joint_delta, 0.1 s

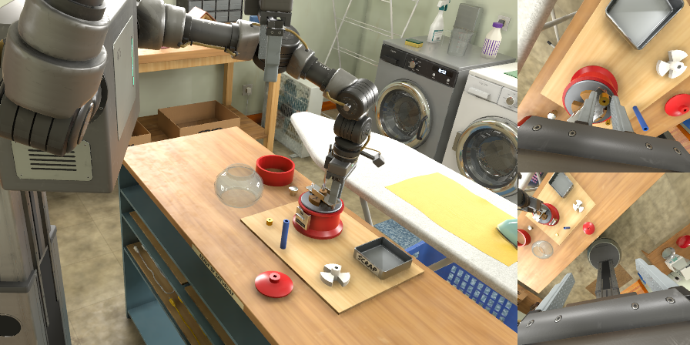R joints 161 9 -124 113 -40 56 -161, 379 -77 579, 0 0 -100, 0 -100 0, 110. L joints 84 13 -113 50 -70 11 98, 631 230 132, -5 2 -100, -52 -85 0, 26. Torso joints 868. Base. Camera 283 -896 828, 11 87 -49, 99 -7 8

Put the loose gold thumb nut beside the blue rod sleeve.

R499500500501500499501500 L524497433543547524281506 B500500500
